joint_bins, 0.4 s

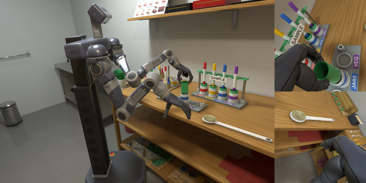R joints 12 26 15 109 10 -100 -22, 481 -322 130, 0 0 -100, 100 0 0, 96, tips 15 -12 123, 21 106 124, 4 106 125, -13 107 122, -28 104 102. L joints -52 62 61 88 -42 -80 -25, 588 84 172, 0 0 -100, -100 9 0, 43, tips 15 -18 124, 24 -76 125, 6 -76 125, -10 -42 56, -22 -42 51. Torso joints 574. Base. Camera 390 -1161 602, -11 93 -36, 99 8 -9

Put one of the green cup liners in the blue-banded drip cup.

128 128 128 128 128 128 128 255 128 128 128 128 128 128 128 128 128 128 128 128 128 128 128 126 118 134 127 137 137 130 75 128 128 128 128 128 128 128 128 128 128 128 128 128 128 128 128 128 128 128
